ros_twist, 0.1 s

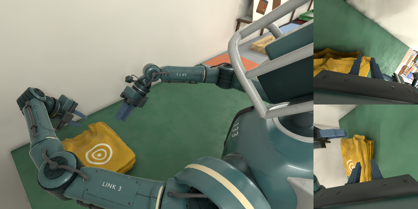R 536 125 100, 7 69 -72, 20 -71 -67, 28. L 628 250 95, 8 -59 -80, 11 -80 60, 26. Base. Camera -24 410 638, 61 -50 -62, -65 -76 -1

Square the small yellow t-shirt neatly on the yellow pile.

right_twist: {linear: {x: 0.038, y: 0.028, z: -0.014}, angular: {x: 0.23, y: 0.31, z: -0.27}}
right_gripper: {position: 0.028}
left_twist: {linear: {x: 0.000, y: 0.000, z: 0.000}, angular: {x: 0.00, y: 0.00, z: 0.00}}
left_gripper: {position: 0.026}
cmd_vel: {linear: {x: 0.000, y: 0.000}, angular: {z: 0.00}}
